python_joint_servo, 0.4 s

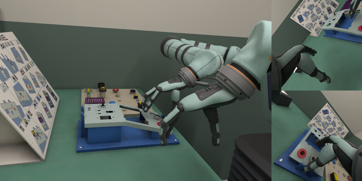R joints 103 61 -73 139 83 -117 141, 502 -91 64, 24 3 -97, 97 -1 24, 77, tips 13 -6 104, 19 82 106, 5 85 105. L joints 120 76 -83 132 98 -87 105, 504 134 103, 0 -1 -100, -99 15 0, 81, tips 13 10 103, 17 -88 105, 3 -88 105. Torso joints 102. Base. Camera 661 447 294, -15 -94 -29, -99 13 7
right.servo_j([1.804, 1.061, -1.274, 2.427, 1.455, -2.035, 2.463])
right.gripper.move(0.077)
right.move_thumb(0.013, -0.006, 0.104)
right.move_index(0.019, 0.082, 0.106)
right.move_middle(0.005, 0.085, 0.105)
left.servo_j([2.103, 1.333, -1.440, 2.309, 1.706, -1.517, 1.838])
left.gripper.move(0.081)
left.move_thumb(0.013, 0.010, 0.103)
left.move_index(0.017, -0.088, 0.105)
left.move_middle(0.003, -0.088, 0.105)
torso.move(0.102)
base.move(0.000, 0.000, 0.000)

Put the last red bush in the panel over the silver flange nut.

right.servo_j([1.617, 1.447, -1.124, 2.384, 1.341, -1.528, 1.858])
right.gripper.move(0.043)
right.move_thumb(0.013, 0.013, 0.105)
right.move_index(0.020, 0.065, 0.106)
right.move_middle(0.005, 0.066, 0.105)
left.servo_j([2.092, 1.329, -1.444, 2.308, 1.694, -1.512, 1.838])
torso.move(0.104)
